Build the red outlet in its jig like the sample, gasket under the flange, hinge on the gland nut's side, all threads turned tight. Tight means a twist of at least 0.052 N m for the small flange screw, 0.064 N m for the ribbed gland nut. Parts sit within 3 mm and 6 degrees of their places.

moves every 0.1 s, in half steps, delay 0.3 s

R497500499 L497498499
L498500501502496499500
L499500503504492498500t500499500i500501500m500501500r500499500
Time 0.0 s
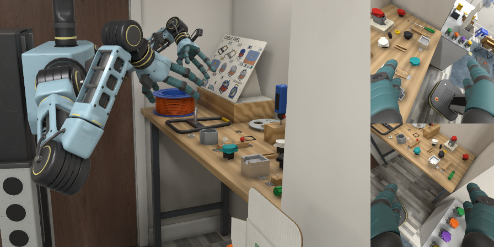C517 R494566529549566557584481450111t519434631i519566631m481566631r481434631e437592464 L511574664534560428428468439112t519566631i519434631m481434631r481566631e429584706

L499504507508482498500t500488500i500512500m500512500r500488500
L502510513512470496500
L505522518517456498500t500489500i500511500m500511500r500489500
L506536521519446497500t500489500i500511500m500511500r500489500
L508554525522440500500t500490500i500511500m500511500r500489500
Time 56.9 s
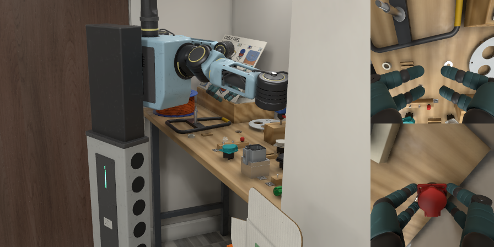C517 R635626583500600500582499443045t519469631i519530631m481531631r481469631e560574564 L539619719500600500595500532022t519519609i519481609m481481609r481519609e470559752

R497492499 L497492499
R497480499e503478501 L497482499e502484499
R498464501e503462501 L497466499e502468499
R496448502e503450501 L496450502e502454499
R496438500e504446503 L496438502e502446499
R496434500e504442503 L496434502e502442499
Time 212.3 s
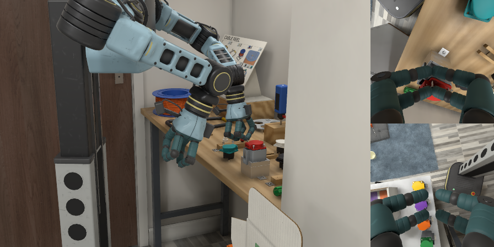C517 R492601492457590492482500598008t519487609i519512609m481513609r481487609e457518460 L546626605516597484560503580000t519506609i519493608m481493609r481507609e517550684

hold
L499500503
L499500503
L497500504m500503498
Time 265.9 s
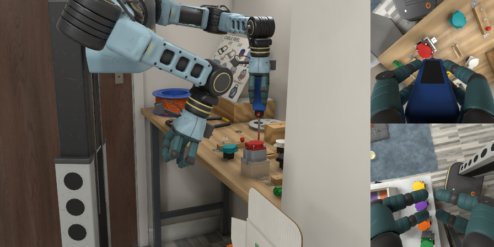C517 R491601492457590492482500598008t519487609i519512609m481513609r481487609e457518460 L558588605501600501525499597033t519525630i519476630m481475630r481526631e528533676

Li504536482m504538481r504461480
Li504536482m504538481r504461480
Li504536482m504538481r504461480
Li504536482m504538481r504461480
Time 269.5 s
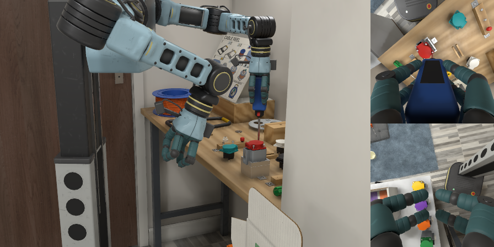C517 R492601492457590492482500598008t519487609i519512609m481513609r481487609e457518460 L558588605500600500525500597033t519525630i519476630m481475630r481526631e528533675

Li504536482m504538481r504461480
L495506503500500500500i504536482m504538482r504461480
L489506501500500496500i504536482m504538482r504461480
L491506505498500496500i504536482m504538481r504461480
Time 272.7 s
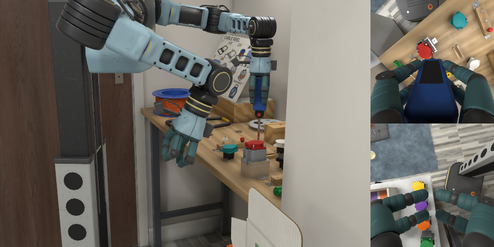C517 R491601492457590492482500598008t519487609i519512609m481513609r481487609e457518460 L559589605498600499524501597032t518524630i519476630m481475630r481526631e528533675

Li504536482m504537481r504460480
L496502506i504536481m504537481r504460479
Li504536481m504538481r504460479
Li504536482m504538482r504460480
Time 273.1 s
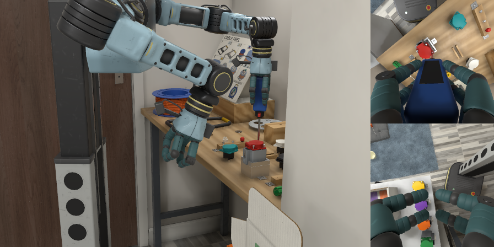C517 R492601492457590492482500598008t519487609i519512609m481513609r481487609e457518460 L558589604499600502524499597032t518524630i519476630m481475630r481526631e529532674

Li504536482m504538482r504460480
Li504536481m504538481r504460479
Li504536482m504538481r504460480
L497498504i504536482m504538481r504460480
L497498504500496500500t500477492i504536482m504538481r504460480
L497498504500488500500i504536482m504538481r504460480
L499498503500478500500i504536482m504538481r504460480
L499498503498474501500i504536482m504538481r504460480
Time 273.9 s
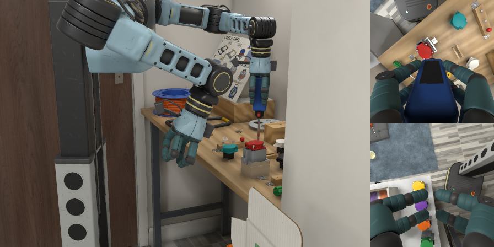C517 R492601492457590492482500598008t519487609i519512609m481513609r481487609e457518460 L558589605499600501524499597032t518524630i519476630m481475630r481526631e528533675

L499496503498476501500i504536482m504538481r504460480
L496494502i504536482m504538481r504460480
L496488502i504536482m504538481r504460480
L496484502i504536482m504538481r504460480
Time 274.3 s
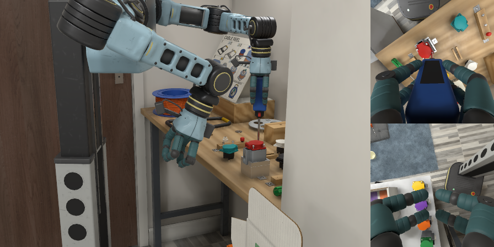C517 R492601492457590492482500598008t519487609i519512609m481513609r481487609e457518460 L558589605499600501516499599032t519524630i519476630m481475630r481526631e528533675

L496478502500506500500i504536482m504538481r504460480
L496474502500514500500i504536482m504538481r504460480
L496476497500518500500i504536482m504538481r504460480
L494482492500516500500i504536482m504538481r504460480
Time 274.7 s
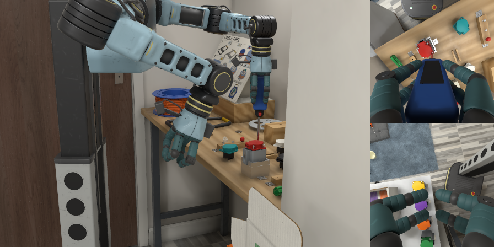C517 R492601492457590492482500598008t519487609i519512609m481513609r481487609e457518460 L558588605499600500509500600032t519524630i519476630m481475630r481526631e528533675

L487488479500512500500i504536482m504538481r504460480
L480492465499512498500i504536482m504538481r504460480
L476494456499512498500i504536482m504538481r504460480
L475498454499512498500i504536482m504538481r504460480
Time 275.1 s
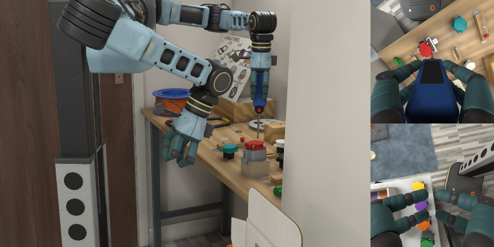C517 R492601492457590492482500598008t519487609i519512609m481513609r481487609e457518460 L558585605499600500515500599032t519524630i519476630m481475630r481526631e529531675

L479500463500510500500i504536482m504538481r504460480
L486502476i504536482m504538481r504460480
L491502487t499477492i504536482m504538481r504460480
Li504536482m504538481r504460480
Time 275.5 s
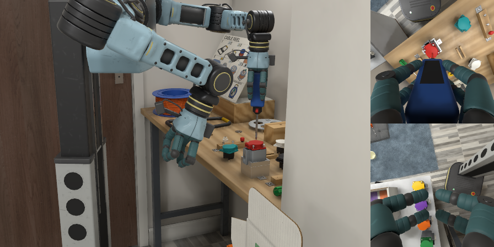C517 R492601492457590492482500598008t519487609i519512609m481513609r481487609e457518460 L555584598499600500523500597032t519524630i519476630m481475630r481526631e530531671

Li504536482m504538481r504460480
L496498502i504536482m504538481r504460480
Li504536482m504538481r504460480
Li504536482m504538481r504460480
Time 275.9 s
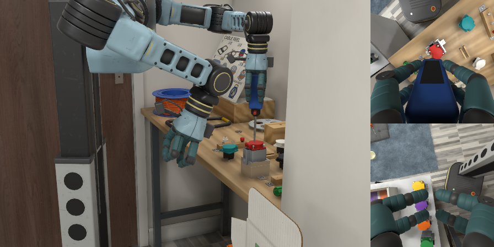C517 R492601492457590492482500598008t519487609i519512609m481513609r481487609e457518460 L554585595499600501525500597032t519524630i519476630m481475630r481526631e531532668

Li504536482m504538481r504460480
L496496500i504536482m504538481r504460480
L494496496i504536482m504538481r504460480
L492498493i504536482m504538481r504460480
L492500488i504536482m504538481r504460480
L493504490i504536482m504538481r504460480
L495504494i504536482m504538481r504460480
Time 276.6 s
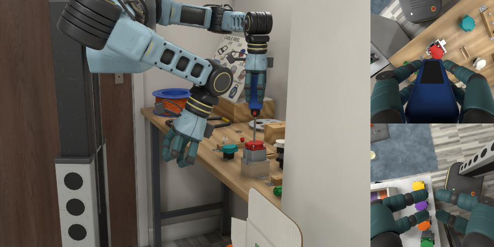C517 R492601492457590492482500598008t519487609i519512609m481513609r481487609e457518460 L553585595499600500525500597032t519524630i519476630m481475630r481526631e531532668

Li504536482m504538481r504460480
L496500502i504536482m504538481r504460480
Li504536482m504538481r504460480
Li504536482m504538481r504460480
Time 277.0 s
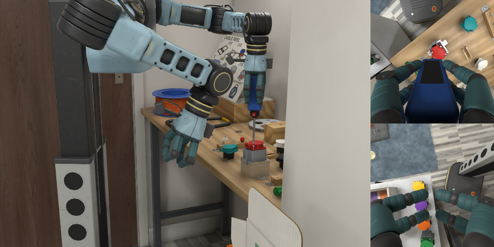C517 R492601492457590492482500598008t519487609i519512609m481513609r481487609e457518460 L553585593499600500525500597032t519524630i519476630m481475630r481526631e532532666

Li504536482m504538481r504460480
Li504536482m504538481r504460480
Li504536482m504538481r504460480
L499498503i504536482m504538481r504460480
L499500503i504536482m504538481r504460480
L499504503i504536482m504538481r504460480
L498506501i504536482m504538481r504460480
L498506501i504536482m504538481r504460480
Li504536482m504538481r504460480
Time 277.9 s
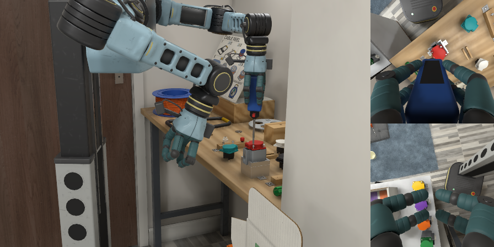C517 R492601492457590492482500598008t519487609i519512609m481513609r481487609e457518460 L553586593499600500525500597032t519524630i519476630m481475630r481526631e532533666

Li504536482m504538481r504460480
L499506503i504536482m504538481r504460480
Li504536482m504538481r504460480
Li504536482m504538481r504460480
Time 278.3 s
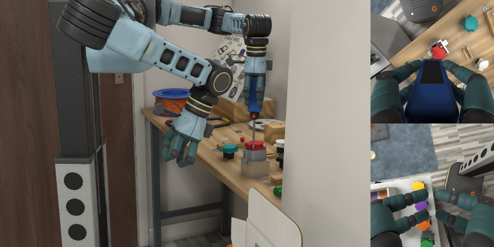C517 R492601492457590492482500598008t519487609i519512609m481513609r481487609e457518460 L553587593499600500525500597032t519524630i519476630m481475630r481526631e532533666

Li504536482m504538481r504460480
Li504536482m504538481r504460480
Li504536482m504538481r504460480
Li504536482m504538481r504460480
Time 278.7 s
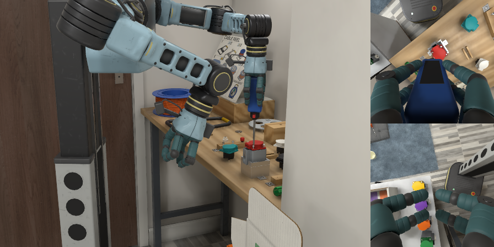C517 R492601492457590492482500598008t519487609i519512609m481513609r481487609e457518460 L553587593499600500525500597032t519524630i519476630m481475630r481526631e532533666

Li504536482m504538481r504460480
Li504536482m504538481r504460480
L497504504i504536482m504538481r504460480
Li504536482m504538481r504460480
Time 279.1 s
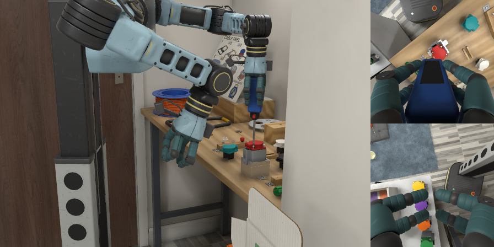C517 R492601492457590492482500598008t519487609i519512609m481513609r481487609e457518460 L553587593499600500525500597032t519524630i519476630m481475630r481526631e532533666

Li504536482m504538481r504460480
Li504536482m504538481r504460480
Li504536482m504538481r504460480
Li504536482m504538481r504460480
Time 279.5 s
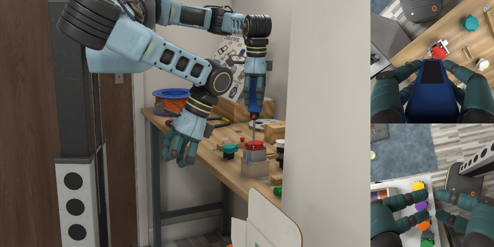C517 R492601492457590492482500598008t519487609i519512609m481513609r481487609e457518460 L553587593499600500525500597032t519524630i519476630m481475630r481526631e532533666

L498506505i504536482m504538481r504460480
L499506503i504536482m504538481r504460480
Li504536482m504538481r504460480
Li504536482m504538481r504460480
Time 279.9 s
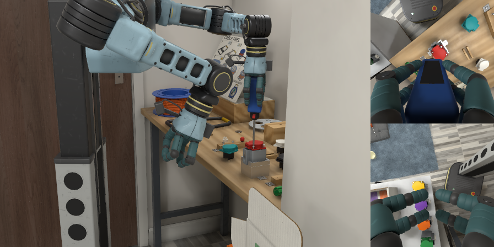C517 R492601492457590492482500598008t519487609i519512609m481513609r481487609e457518460 L553587593499600500525500597032t519524630i519476630m481475630r481526631e532533666

L497506504i504536482m504538481r504460480
Li504536482m504538481r504460480
Li504536482m504538481r504460480
L498506505i504536482m504538481r504460480
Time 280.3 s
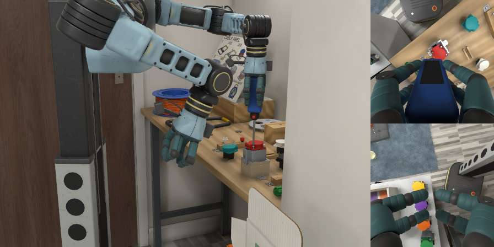C517 R491601492457590492482500598008t519487609i519512609m481513609r481487609e457518460 L553587593499600500525500597032t519524630i519476630m481475630r481526631e532533666

Li504536482m504538481r504460480
Li504536482m504538481r504460480
L500506504i504536482m504538481r504460480
Li504536482m504538481r504460480
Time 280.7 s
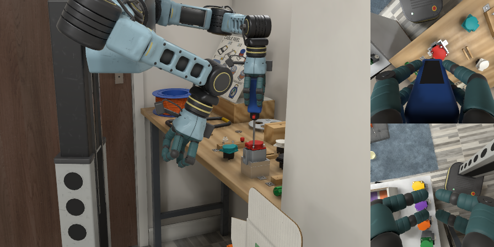C517 R492601492457590492482500598008t519487609i519512609m481513609r481487609e457518460 L553587593499600500525500597032t519524630i519476630m481475630r481526631e532533666

L501506502i504536482m504538481r504460480
Li504536482m504538481r504460480
L498506501i504536482m504538481r504460480
Li504536482m504538481r504460480
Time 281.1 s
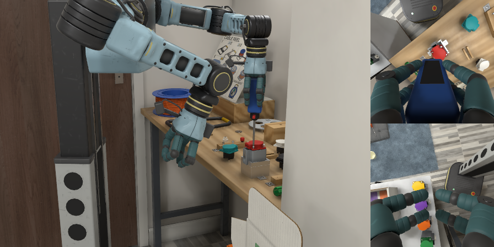C517 R492601492457590492482500598008t519487609i519512609m481513609r481487609e457518460 L553587593499600500525500597032t519524630i519476630m481475630r481526631e531533666

L496506502i504536482m504538481r504460480
Li504536482m504538481r504460480
L495506503i504536482m504538481r504460480
Li504536482m504538481r504460480
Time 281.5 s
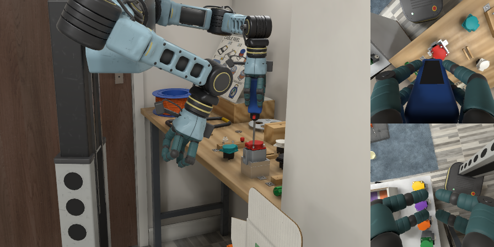C517 R492601492457590492482500598008t519487609i519512609m481513609r481487609e457518460 L553587593499600500525500597032t519524630i519476630m481475630r481526631e532533666

L493506504501500497500i504536482m504538481r504460480
L489506505502500495500i504536482m504538481r504460480
L493506508498500496500i504536482m504538481r504460480
L500506513494500501500i504536482m504538481r504460480
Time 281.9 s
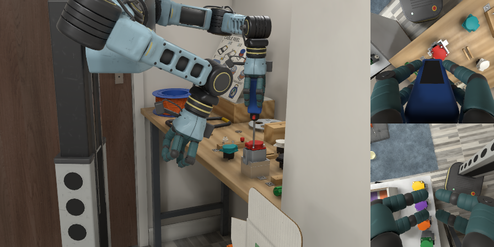C517 R492601492457590492482500598008t519487609i519512609m481513609r481487609e457518460 L552588593499600500525500597032t519524630i519476630m481475630r481526631e532533666

L507506510496500506500i504536482m504538481r504460480
L511506499503500510500i504536482m504538481r504460480
L504506491507500505500i504536482m504538481r504460480
L494506488508500498500i504536482m504538481r504460480
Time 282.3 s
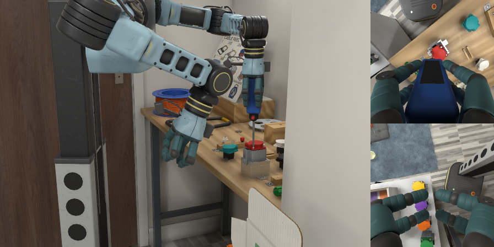C517 R491601492457590492482500598008t519487609i519512609m481513609r481487609e457518460 L552588593501600500525500597032t519524630i519476630m481475630r481526631e531533667

L489506496503500492500i504536482m504538481r504461480
L488506508496500493500i504536482m504538481r504461480
L499506516493500499500i504536482m504538481r504460480
L510506515495500507500i504536482m504538481r504460480
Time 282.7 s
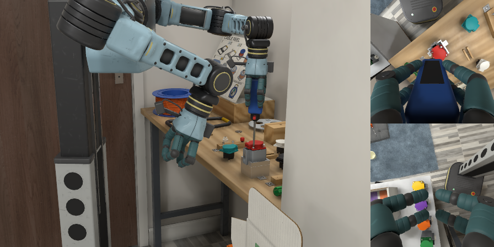C517 R492601492457590492482500598008t519487609i519512609m481513609r481487609e457518460 L553588592498600501525499597032t519524630i519476630m481475630r481526631e532533665

L512506505500500509500i504536482m504538481r504460480
L505506493506500504500i504536482m504538481r504461480
L494506492507500496500i504536482m504538481r504460480
L484506499503500492500i504536482m504538481r504460480
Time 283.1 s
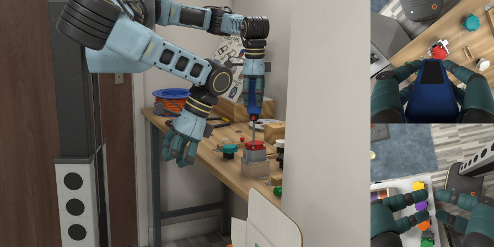C517 R491601492457590492482500598008t519487609i519512609m481513609r481487609e457518460 L552588593501600500525500597032t519524630i519476630m481475630r481526631e531534667

L487506509496500493500i504536482m504538481r504460480
L496506515491500500500i504536482m504538481r504461480
L506506512494500505500i504536482m504538481r504461480
L512504501502500508500i504536482m504538481r504461480
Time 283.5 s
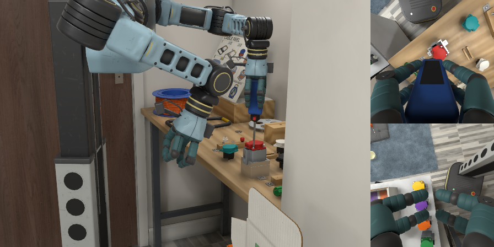C517 R492601492457590492482500598008t519487609i519512609m481513609r481487609e457518460 L553588592499600502525498597032t519524630i519476630m481475630r481526631e532533665

L506504495505500506500i504536482m504538481r504460480
L498504496504500500500i504536482m504538481r504460480e505492488
L492504502i504536482m504538481r504461480
L491504505500500496500i504536482m504538481r504461480
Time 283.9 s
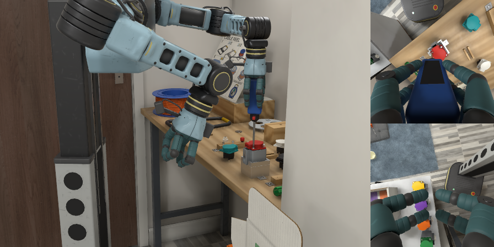C517 R491601492457590492482500598008t519487609i519512609m481513609r481487609e457518460 L553588594499600498525502597032t519524630i519476630m481475630r481526631e531534667

Li504536482m504538481r504461480
Li504536482m504538481r504460480
Li504536482m504538481r504460480
Li504536482m504538481r504461480
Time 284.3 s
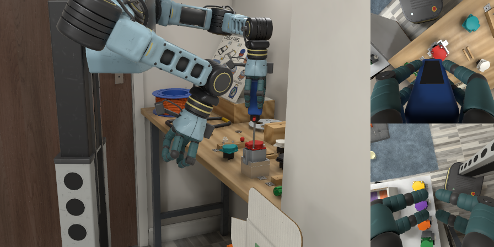C517 R492601492457590492482500598008t519487609i519512609m481513609r481487609e457518460 L553589593498600501525500597032t519524630i519476630m481475630r481526631e532533666

Li504536482m504538481r504461480
Li504536482m504538481r504461480
L497504504i504536482m504538480r504460480
Li504536482m504538480r504460480
Li504536482m504538481r504461480
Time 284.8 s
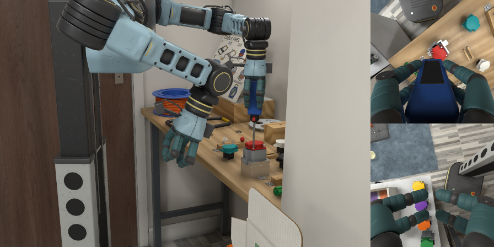C517 R492601492457590492482500598008t519487609i519512609m481513609r481487609e457518460 L553589593499600500525500597032t519524630i519476630m481475630r481526631e532533666

Li504536482m504538481r504461480
Li504536482m504538481r504461480
Li504536482m504538480r504461480
Li504536482m504538480r504461480
Li504536482m504538480r504460480
Li504536482m504538481r504460480
Li504536482m504538481r504461481
Li504536482m504538481r504461481
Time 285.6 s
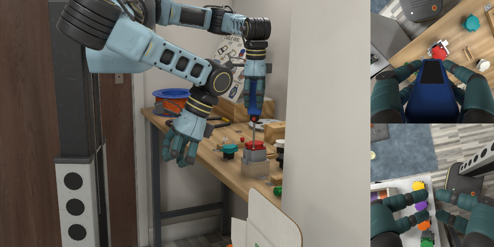C517 R492601492457590492482500598008t519487609i519512609m481513609r481487609e457518460 L553589593499600500525500597032t519524630i519476630m481475630r481526631e532533666

L499500503i504536482m504538481r504461481
L499498503i504536482m504538481r504461481
L499496503500498500500i504536482m504538481r504460480
L499496503500488500500i504536482m504538481r504460480
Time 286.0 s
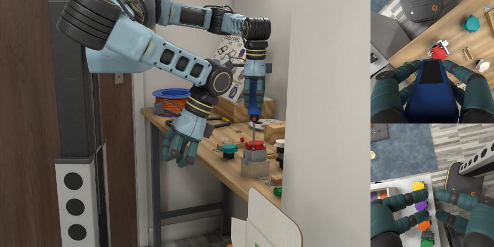C517 R492601492457590492482500598008t519487609i519512609m481513609r481487609e457518460 L553589593500600500523500597032t519524630i519476630m481475630r481527631e532533666

L498496501500480500500i504536482m504538481r504460480
L498496501500476500500i504536482m504538481r504460480
L496494502500478500500i504536482m504538481r504460480
L496492502i504536482m504538481r504460480
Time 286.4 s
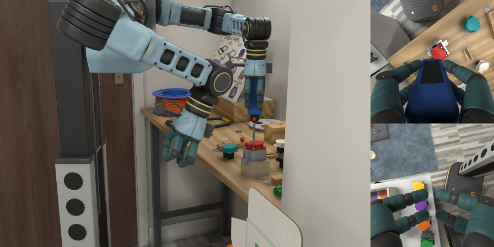C517 R492601492457590492482500598008t519487609i519512609m481513609r481487609e457518460 L553589593499600500522500598032t519524630i519476630m481475630r481526631e532533666

L496488502i504536482m504538481r504460480
L497484504i504536482m504538481r504460480
L499478503500506500500i504536482m504538481r504460480
L499474503500514500500i504536482m504538481r504460480
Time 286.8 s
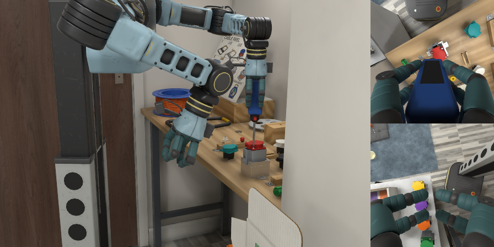C517 R492601492457590492482500598008t519487609i519512609m481513609r481487609e457518460 L553588593499600500510500599032t519524631i519476630m481475630r481526631e532533666

L503476505500518500500i504536482m504538481r504460480
L509482513500518500500t498477491i504536482m504538481r504460480
L522490525500516500500i504536482m504538481r504460480
L536494536500516500500i505536482m504538481r504461480
